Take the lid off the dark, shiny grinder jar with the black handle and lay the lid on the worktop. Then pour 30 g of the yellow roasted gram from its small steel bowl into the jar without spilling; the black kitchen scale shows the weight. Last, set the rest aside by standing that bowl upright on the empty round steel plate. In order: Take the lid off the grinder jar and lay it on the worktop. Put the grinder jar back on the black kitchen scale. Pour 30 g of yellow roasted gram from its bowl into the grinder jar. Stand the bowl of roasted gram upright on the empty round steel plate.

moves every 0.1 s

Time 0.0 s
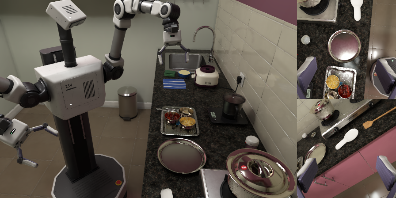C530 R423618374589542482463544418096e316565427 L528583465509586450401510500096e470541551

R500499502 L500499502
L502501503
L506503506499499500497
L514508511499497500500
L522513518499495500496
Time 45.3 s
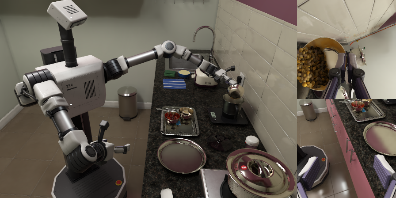C530 R470646411534548581593494465090e405585421 L624639531537502407458411481003e531609597

hold
hold
hold
L500498510499500500500
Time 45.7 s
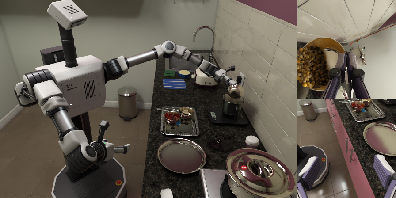C530 R470646411534548581593494465090e405585421 L624639531537502407458411481003e531609597

L502498514
L497498500498500500500
L491498482497500501500
L495497493
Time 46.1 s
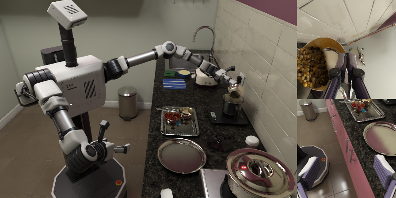C530 R470646411534548581593494465090e405585421 L624639531537500407458411484003e532609597

L503497515498500501500
L501498511498500500500
L494499490497500500500
L495498495
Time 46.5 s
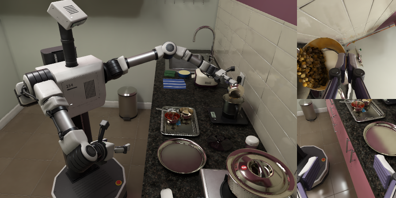C530 R470646412534548581593494465090e405585421 L624639532537498407459410486003e532610596

L502497514498500501500
L500498508
L493499487
L492498485
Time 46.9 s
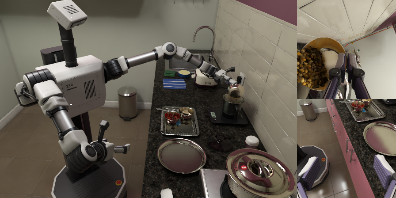C530 R470646411534548581593494465090e405585421 L624639532537496407460409488003e532610596

L497497502
L501497511
hold
hold
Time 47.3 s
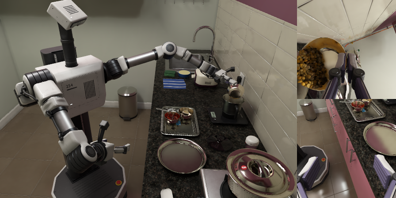C530 R470646411534548581593494465090e405585421 L624639533536496407460409488003e532610596

L497498500
hold
hold
hold
